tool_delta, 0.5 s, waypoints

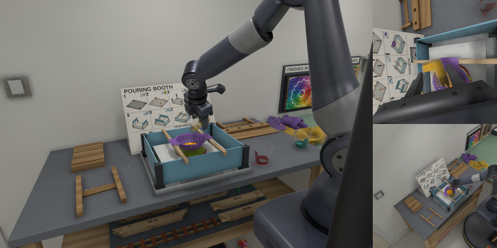R 40 276 798, 8 84 54, 52 42 -74, 57. Base. Camera 443, -1 34 94, 100 4 0

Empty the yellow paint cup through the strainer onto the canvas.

R512502505494464516497 B500499500
